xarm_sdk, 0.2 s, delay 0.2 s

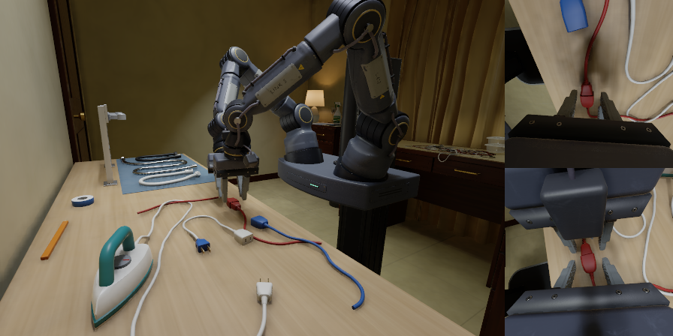R 476 42 36, 11 57 -82, 98 -19 0, 50. L 484 81 41, -4 -22 -98, 99 -16 0, 44. Camera 765 700 282, -47 -85 -23, -88 48 0
right.set_servo_cartesian([476.0, 41.6, 35.9, -179.9, -35.2, 79.1])
right.set_gripper_position(386)
left.set_servo_cartesian([483.9, 81.2, 40.8, -179.9, 12.6, 80.7])
left.set_gripper_position(338)

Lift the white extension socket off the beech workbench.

right.set_servo_cartesian([460.5, 111.0, 64.2, -179.6, -36.1, 84.8])
left.set_servo_cartesian([513.1, 174.4, 65.8, -179.6, 13.3, 76.1])
